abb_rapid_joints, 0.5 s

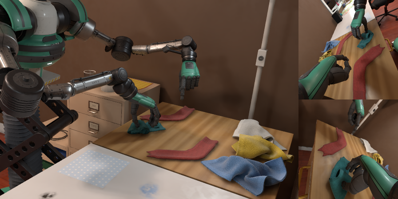R joints 65 39 -77 112 36 -57 39, 491 0 211, 7 4 -100, 79 61 8, 36, tips 15 22 124, 21 73 125, 4 73 125, -13 70 121, -27 73 109. L joints 60 36 -31 70 80 -87 -61, 599 234 272, 1 0 -100, -25 97 0, 0, tips 33 -78 94, 29 -110 121, 6 -41 64, -10 -37 59, -22 -37 55. Torso joints 200. Base. Camera 748 -1022 670, -22 92 -33, 97 25 7
T_ROB_R: MoveAbsJ [64.9,38.8,-76.8,111.6,36.2,-56.5,39.4], vmax, fine, tool0;
T_ROB_R: g_MoveTo 36.3;
T_ROB_R: Set_thumb [15.1,21.7,124.3];
T_ROB_R: Set_index [21.3,73.1,125.2];
T_ROB_R: Set_middle [3.8,72.9,125.5];
T_ROB_R: Set_ring [-12.7,69.9,121.2];
T_ROB_R: Set_little [-27.2,72.8,109.5];
T_ROB_L: MoveAbsJ [60.0,35.6,-30.9,69.6,80.3,-86.8,-61.5], vmax, fine, tool0;
T_ROB_L: g_MoveTo 0.0;
T_ROB_L: Set_thumb [32.5,-77.7,94.0];
T_ROB_L: Set_index [28.8,-109.6,121.0];
T_ROB_L: Set_middle [5.7,-40.5,63.9];
T_ROB_L: Set_ring [-10.3,-37.2,58.7];
T_ROB_L: Set_little [-22.4,-37.3,55.0];
Set_torso [200.0];
Set_base [0.0,0.0,0.0];

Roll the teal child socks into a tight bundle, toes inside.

T_ROB_R: MoveAbsJ [61.7,41.3,-76.3,114.0,29.5,-51.9,42.2], vmax, fine, tool0;
T_ROB_R: g_MoveTo 24.0;
T_ROB_R: Set_thumb [15.1,30.6,123.3];
T_ROB_R: Set_index [21.3,66.6,124.2];
T_ROB_R: Set_middle [3.8,65.9,124.4];
T_ROB_R: Set_ring [-12.6,63.5,121.2];
T_ROB_R: Set_little [-27.3,65.5,109.5];
T_ROB_L: Set_thumb [32.4,-77.6,93.9];
T_ROB_L: Set_index [28.9,-109.6,121.0];
T_ROB_L: Set_middle [5.7,-40.6,64.0];
T_ROB_L: Set_ring [-10.4,-37.3,59.2];
T_ROB_L: Set_little [-21.8,-37.5,55.3];
